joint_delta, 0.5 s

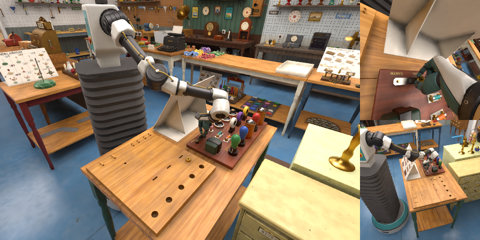R joints 15 50 49 83 -94 -114, 301 -543 26, -1 0 -100, 15 99 0, 3, tips 15 33 123, 18 58 124, 6 44 70, -10 41 62, -22 41 57. Torso joints 445. Base. Camera -218 -1184 597, 43 74 -51, 87 -50 1

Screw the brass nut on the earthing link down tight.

R505499499501503501512t502493501i497510501m500500499r500500500l500500500 B500500501
